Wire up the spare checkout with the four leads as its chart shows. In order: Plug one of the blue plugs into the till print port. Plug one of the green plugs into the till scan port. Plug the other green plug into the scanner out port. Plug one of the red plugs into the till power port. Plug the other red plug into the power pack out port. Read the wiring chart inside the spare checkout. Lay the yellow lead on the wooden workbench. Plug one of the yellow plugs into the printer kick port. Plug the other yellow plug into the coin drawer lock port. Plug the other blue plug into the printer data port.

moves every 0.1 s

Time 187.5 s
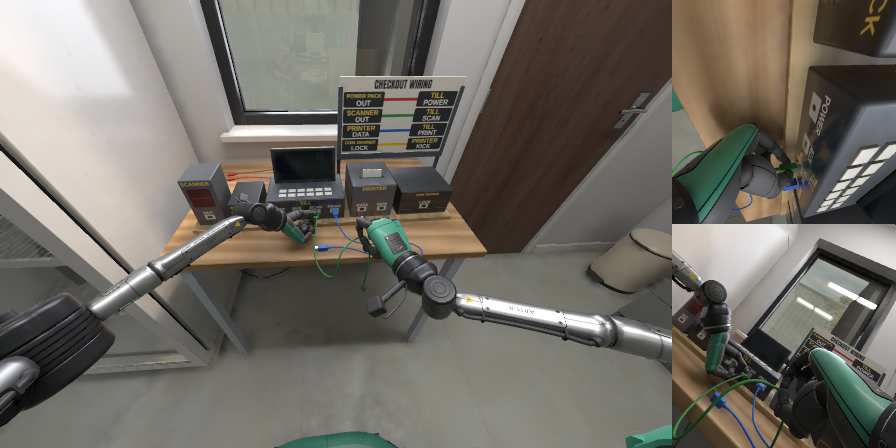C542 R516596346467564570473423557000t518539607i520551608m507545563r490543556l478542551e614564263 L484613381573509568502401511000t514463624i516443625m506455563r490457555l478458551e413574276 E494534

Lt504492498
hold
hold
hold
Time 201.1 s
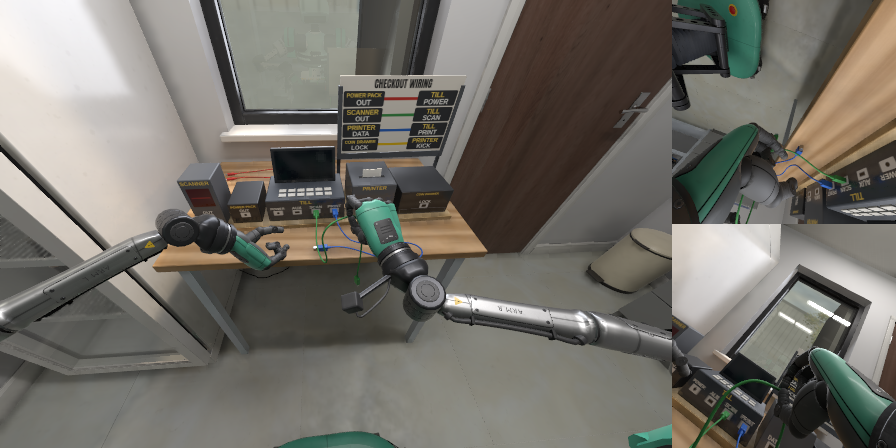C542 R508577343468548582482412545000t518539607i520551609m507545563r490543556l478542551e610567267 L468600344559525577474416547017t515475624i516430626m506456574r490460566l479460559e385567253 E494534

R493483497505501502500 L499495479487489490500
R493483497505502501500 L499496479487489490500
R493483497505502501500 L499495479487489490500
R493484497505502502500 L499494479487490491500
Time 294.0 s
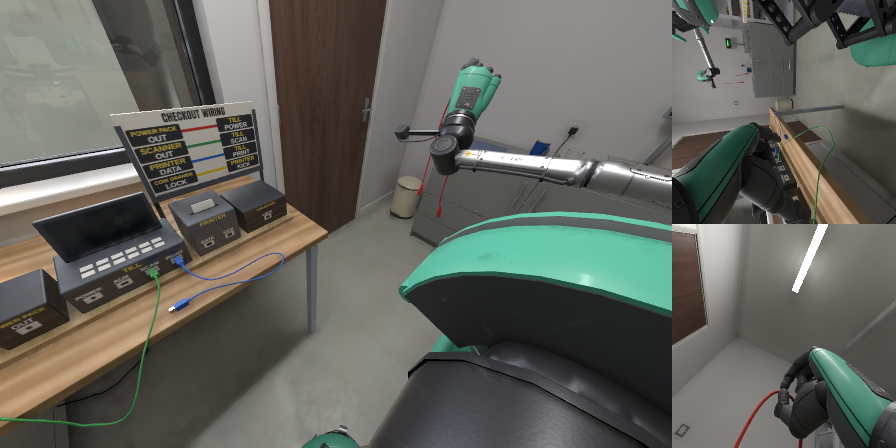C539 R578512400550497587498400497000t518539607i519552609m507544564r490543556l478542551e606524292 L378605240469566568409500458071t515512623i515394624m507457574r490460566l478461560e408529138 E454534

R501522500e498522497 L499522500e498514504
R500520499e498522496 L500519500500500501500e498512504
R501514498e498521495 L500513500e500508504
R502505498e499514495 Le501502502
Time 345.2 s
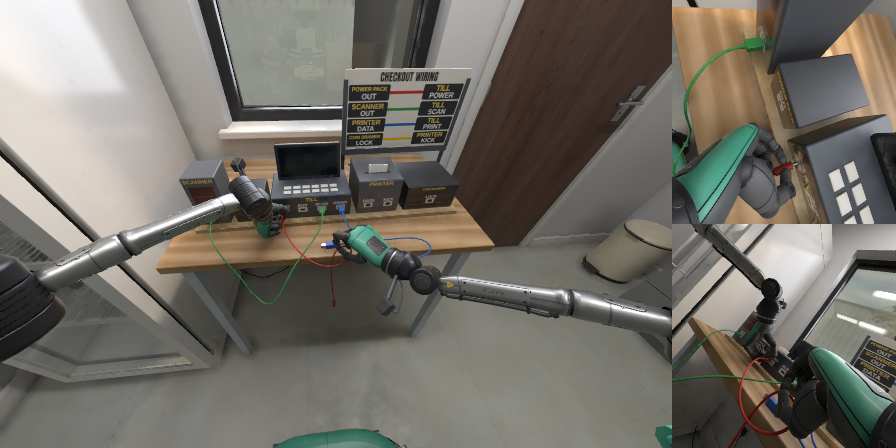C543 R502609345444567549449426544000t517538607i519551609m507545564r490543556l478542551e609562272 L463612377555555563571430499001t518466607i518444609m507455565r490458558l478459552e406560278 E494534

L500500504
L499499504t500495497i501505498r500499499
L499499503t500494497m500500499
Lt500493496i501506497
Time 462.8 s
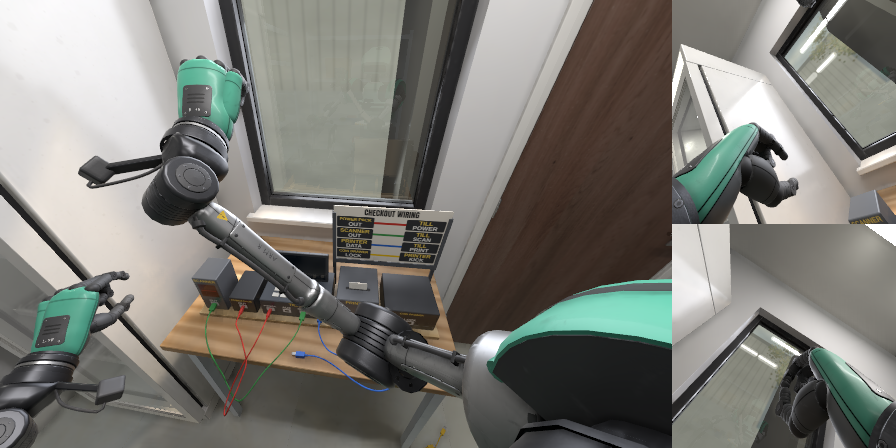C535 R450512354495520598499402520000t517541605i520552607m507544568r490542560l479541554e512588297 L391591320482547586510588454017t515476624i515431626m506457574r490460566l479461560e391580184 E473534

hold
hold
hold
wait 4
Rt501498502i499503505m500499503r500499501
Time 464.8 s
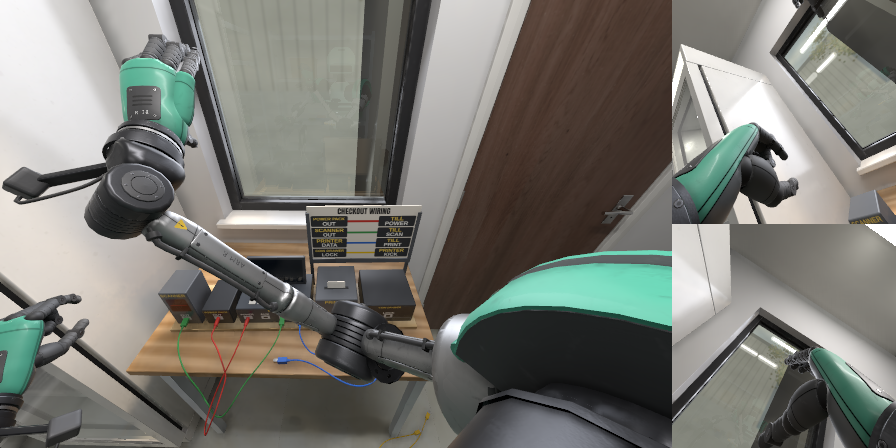C535 R440512350487520597497402520096t515488623i521606624m504606626r487607621l472604602e506588297 L384591311475547584514588455017t515476624i515431626m506457574r490460566l479461560e395580176 E468534

hold
R499501500
R496503502499498499500e502499504
R491508505498496497500e505497509
R486513508497495496500e508495514
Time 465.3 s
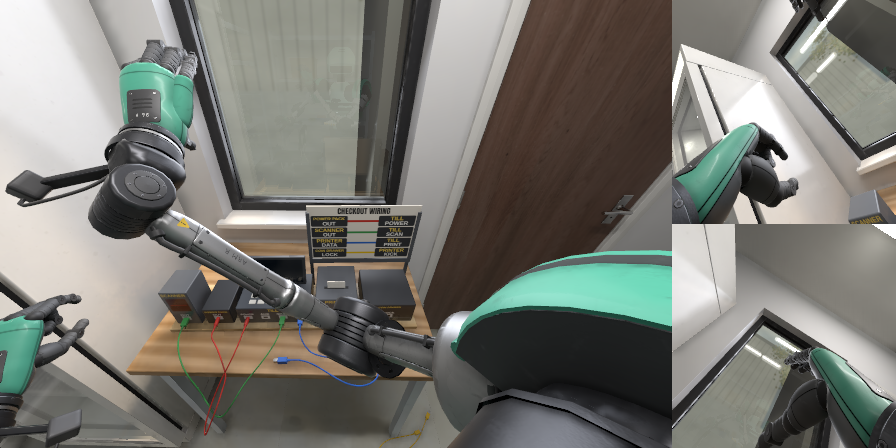C535 R437514351484522596494403522096t515488623i521606624m504606626r487607621l471604602e507588299 L384591311475547584514588455017t515476624i515431626m506457574r490460566l479461560e395580176 E468534

R482519511495493494500e511493518
R480525515493492492500e514490522
R481531520490492491500e518488525
R484537525488492490500e521485527
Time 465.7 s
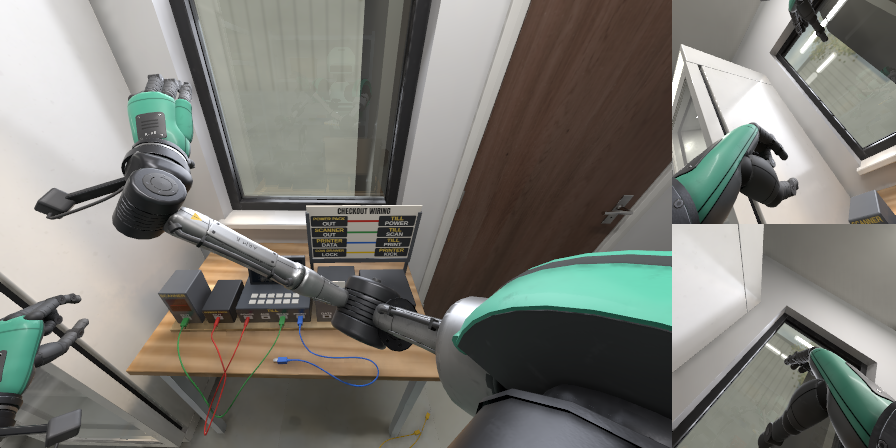C535 R429525357478534591482407531096t515488623i521606624m504606625r487607622l471604602e512584307 L384591311475547585514588455017t515476624i515431626m506457574r490460566l479461560e395580176 E468534

R490542531486493488500e525482529
R497547537483495487500e528479530
R507550542480498487500e530476529
R519551546478501488500e533474528
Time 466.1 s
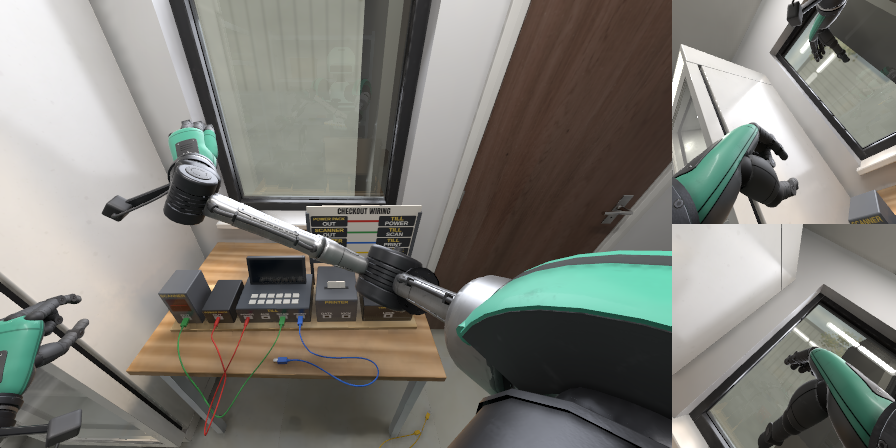C535 R430545372482558579465421550096t515488623i521606624m504606625r488607622l471604602e522576318 L384591311475547584514588455017t515476624i515431626m506457574r490460566l479461560e395580176 E468534

R531550548476504489500e536471526
R543546549475507491500e538470523
R553541547474509493500e538469519
R560535542473512495500e538469515
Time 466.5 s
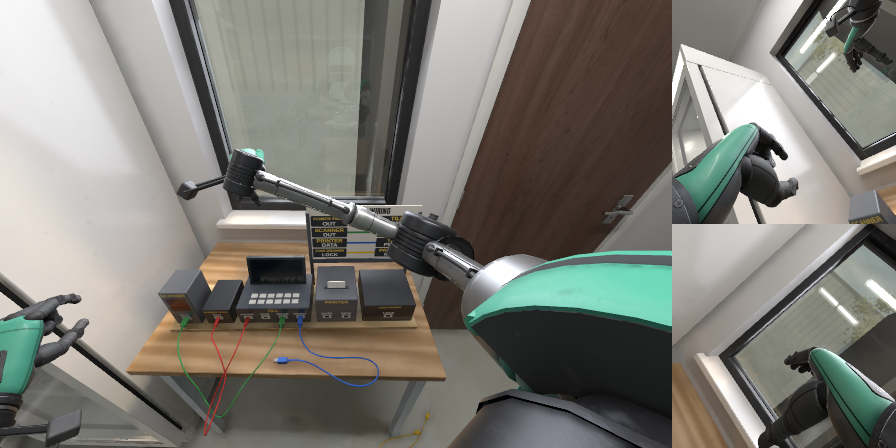C535 R448564390497583556464447577096t515488623i521606624m504606625r488607622l471604602e537564327 L384591311475547584514588455017t515476624i515431626m506457574r490460566l479461560e395580175 E468534

R564529536474513497500e536471511
R565522529475514499500e535474507
R563517523476515501500e533475504
R559511517479514503500e530478502
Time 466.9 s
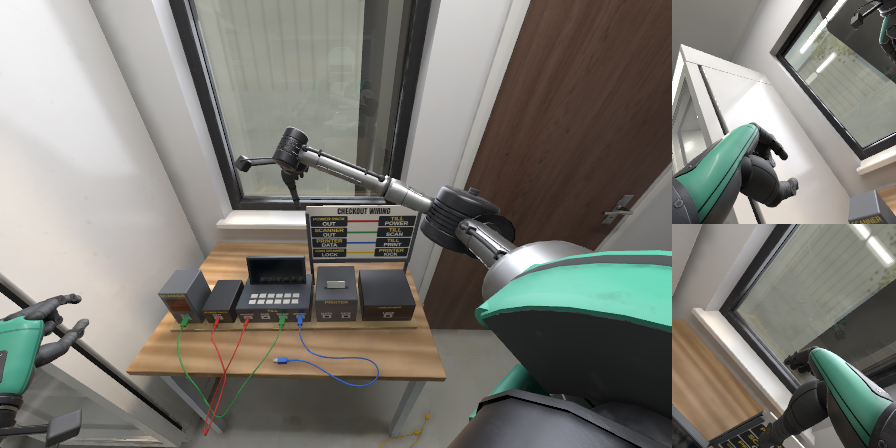C535 R474574399505597525481476595096t515488623i521606624m504606625r487607622l471604602e552554331 L384591311475547584514588455017t515476624i515431626m506457574r490460566l479461560e395580175 E468534

R552508512481513504500e528482499
R545505508484512504500e521485499
R536502505487510503500e517488498
R527501502490507503500e514491498
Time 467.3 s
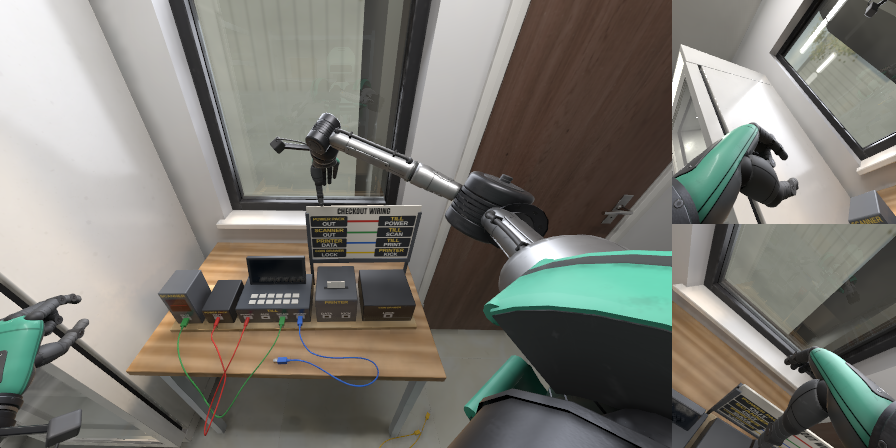C535 R491576402501600504497496600096t515488623i521606624m504606625r487607622l471604602e561547330 L384591311475547584514588455017t515476624i515431626m506457574r490460566l479461560e395580175 E468534

R517500501494504502500e508495499
R509499500497502501500e505498499
R502499500499501500500e500499500
Re500498500
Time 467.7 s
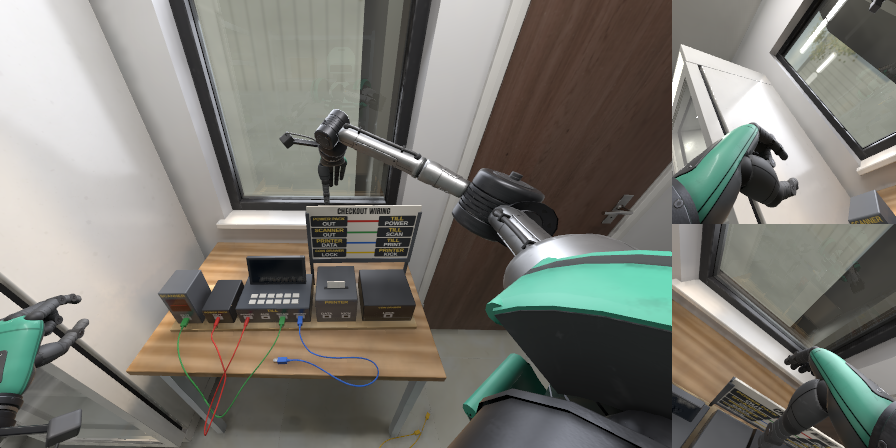C535 R494576401500600500500500600096t515488623i521606624m504606625r487607622l471604602e564546330 L384591311475547584514588455017t515476624i515431626m506457574r490460566l479461560e395580175 E468534

hold
hold
R501513497t500502501i500494501m500497500r500497500l501498501
R501525495t500508501i500488501m500492500r500491500l501494503
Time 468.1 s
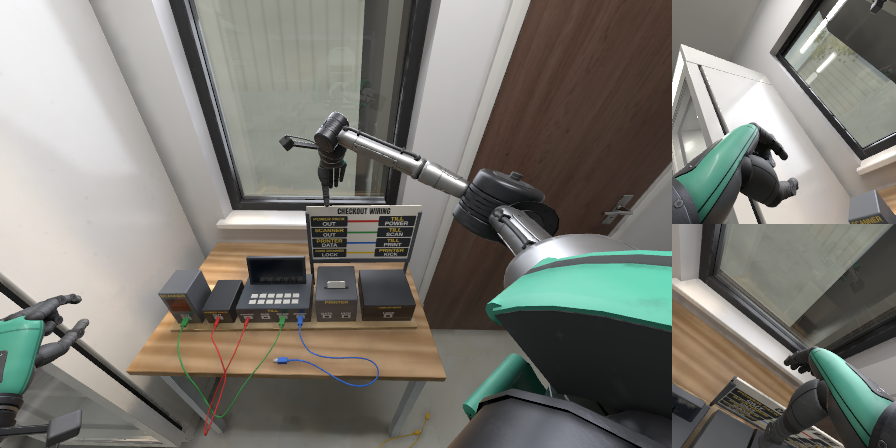C535 R494579401500600500500500600096t515489623i521601625m504604625r488605622l472603603e564546330 L384591311475547584514588455017t515476624i515431626m506457574r490460566l479461560e395580176 E468534

R501530495t500512501i500486501m500488500r500488500l501492504
R500524497t500513501i500488500m500488500r500488500
R500520498i500488500m500488500r500488500l500494503
R500518499i500489500m500488500r500488500l500492503
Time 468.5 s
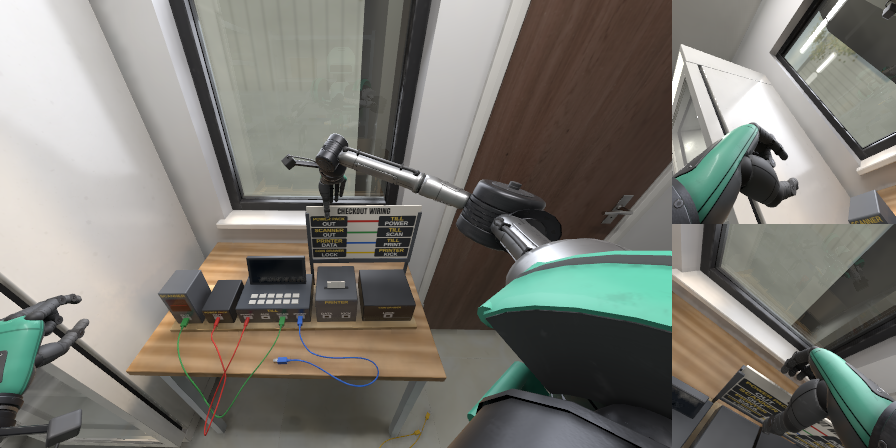C535 R494588400500600500500500600068t515503626i521584625m504589625r488589622l472594607e566550328 L384591311475547584514588455017t515476624i515431626m506457574r490460566l479461560e395580175 E468534

R500517500t500503498i500488500m500488500r500488500l500491502
R500516500t500508499i500488500m500488500r500488500l500490501
R500510500t500511500i500493500m500488500r500488500l500488500
Rt500512500i500494500m500495500r500495500l500488500
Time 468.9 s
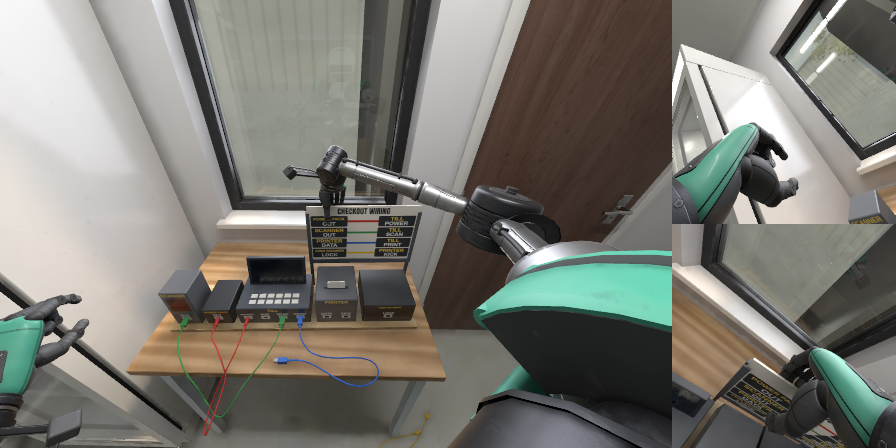C535 R494594400500600500500500600046t515512624i521572626m504574626r488574622l473579609e566552328 L384591311475547584514588455017t515476624i515431626m506457574r490460566l479461560e395580175 E468534

Rt500511500m500495500r500495500l500494500
Rt500510500m500496500r500497500l500495500
Rt500502499i500497499m500496499l500497500
Rt499500500i500500499m500498500l500498500
Rt500504500i500498500m500497500r500496500l500496500
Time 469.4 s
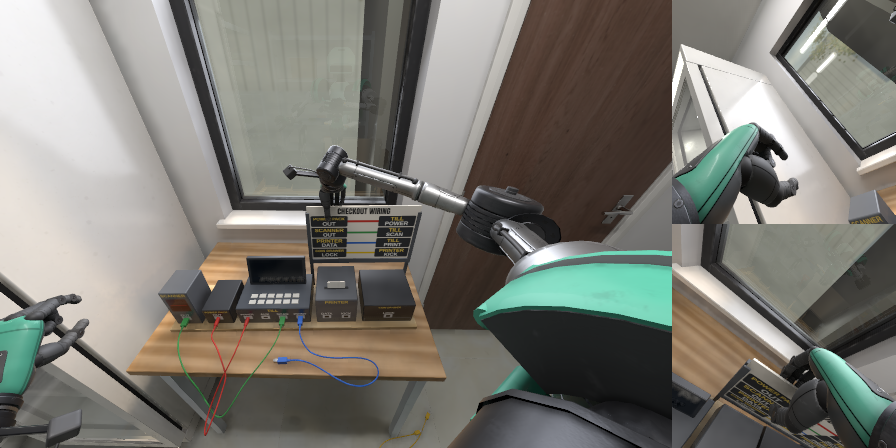C535 R494594400500600500500500600033t515521624i521568625m504569625r488570622l472573609e566552328 L384591311475547584514588455017t515476624i515431626m506457574r490460566l479461560e395580175 E468534

Rt500504500i500497500m500496500r500496500l500495500
Rt500505500i500497501r500496500l500496500
Rt500502500i500501500m499500500
Rt500505500i500499500m500499500
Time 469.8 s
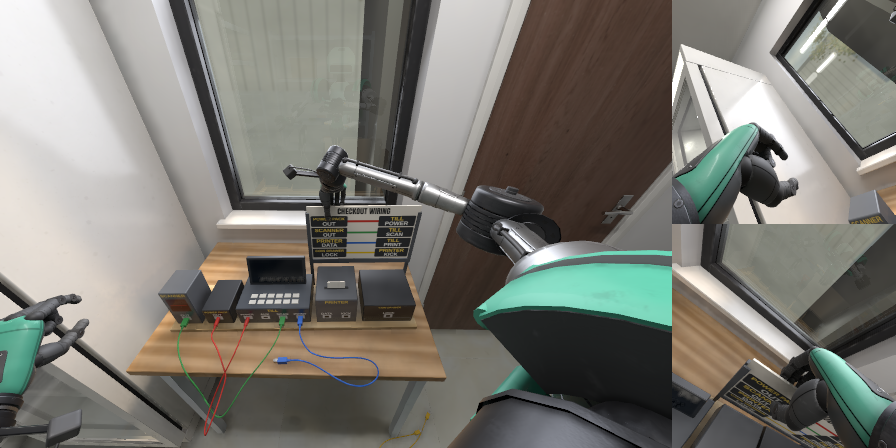C535 R494594400500600500500500600025t515526624i521566625m504566625r488566622l472568609e566552328 L384591311475547584514588455017t515476624i515431626m506457574r490460566l479461560e395580175 E468534

Rt500501500i500499500
Rt500503500i500498500m500499500
Rt500509498i500495499m500498499
Rt500501500i500501500m500501500
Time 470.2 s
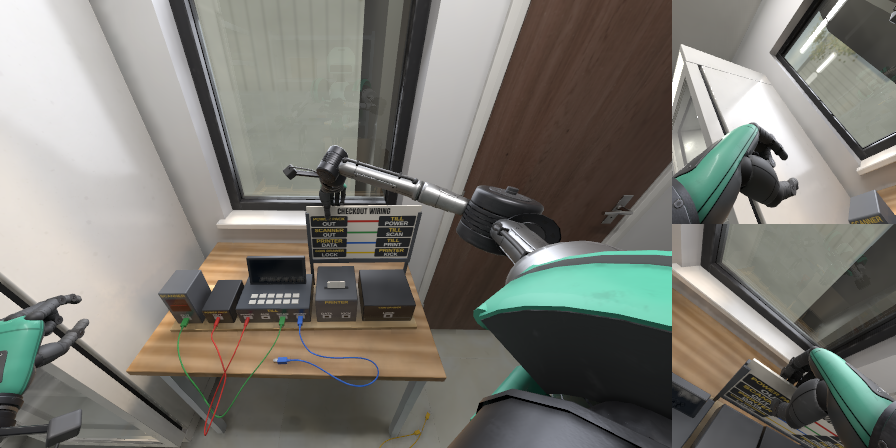C535 R494594400500600500500500600019t515530624i521564625m504565625r488566622l472568609e566552328 L384591311475547584514588455017t515476624i515431626m506457574r490460566l479461560e395580175 E468534

Ri500501500m500501500
hold
hold
Rt500502500i500498500m500498500r500497500l500497500
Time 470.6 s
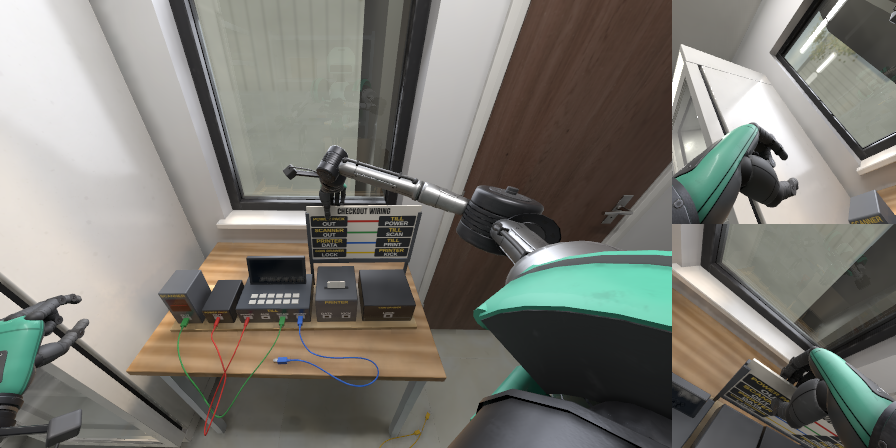C535 R494594400500600500500500600021t515529624i521565625m504565625r488566622l472568609e566552328 L384591311475547584514588455017t515476624i515431626m506457574r490460566l479461560e395580175 E468534

Rt500504500i500496500m500496500r500495500l500495500
Ri500496500m500496500r500495500l500495500
Rt500504500i500496500m500496500r500495500l500495500
Rt500504500i500496500m500496500r500495500l500495500
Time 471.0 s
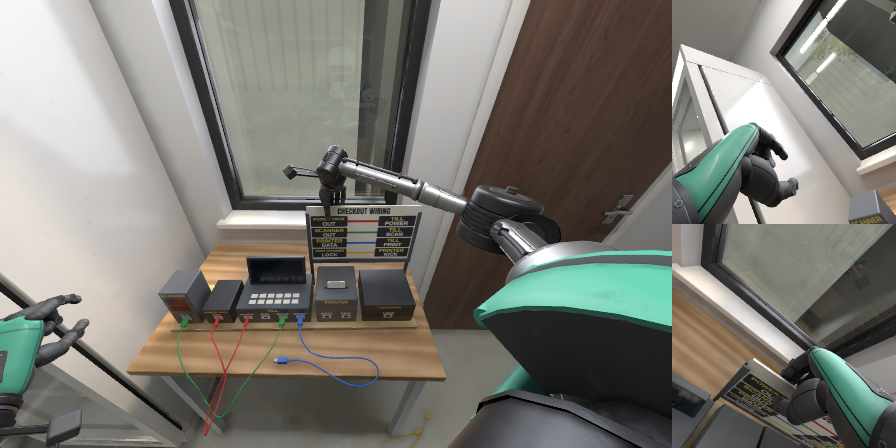C535 R494594400500600500500500600012t515534624i521560625m504561625r488559622l472562609e566552328 L384591311475547584514588455017t515476624i515431626m506457574r490460566l479461560e395580175 E468534

Ri500496500m500496500r500495500l500495500
Rt500504500i500495500m500496500r500499500l500495500
Rt499504500i500501500m500495500l500495500
Rt499504500i500501500m500501500r500501499l501495500
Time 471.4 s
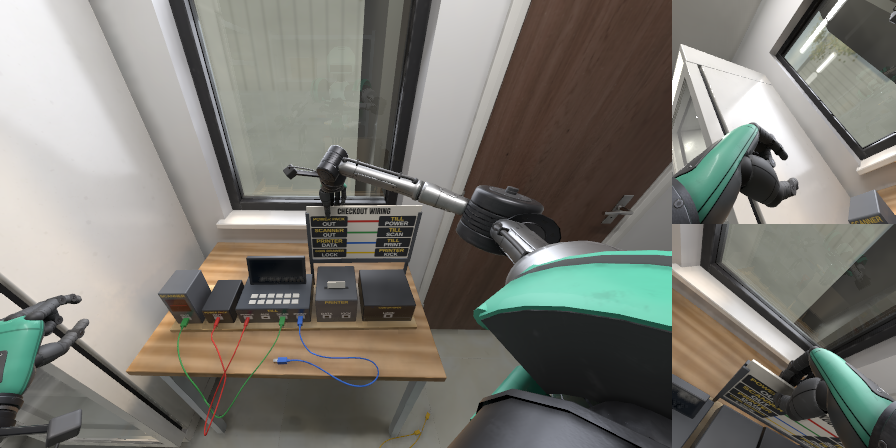C535 R494594400500600500500500600004t515538624i521558626m504557626r488558622l472556610e566552328 L384591311475547584514588455017t515476624i515431626m506457574r490460566l479461560e395580175 E468534

Rt500504500l501500500
Rt500504500
Rt501503499i500497499m500497499l501498499
Rt502514494i499490497m500493498r500499500l500498499
